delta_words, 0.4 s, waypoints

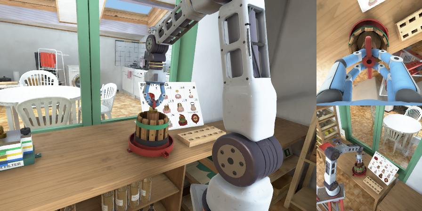R -5 215 792, 1 100 -2, 100 -1 7, 6, tips 19 -11 145, 18 11 145, -18 11 146, -18 -11 146. Camera 437, 2 28 96, 100 -7 0

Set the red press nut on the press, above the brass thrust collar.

R down 1 near 1 tipaway 0 open 11t500493500i500508500m500507500r500493500
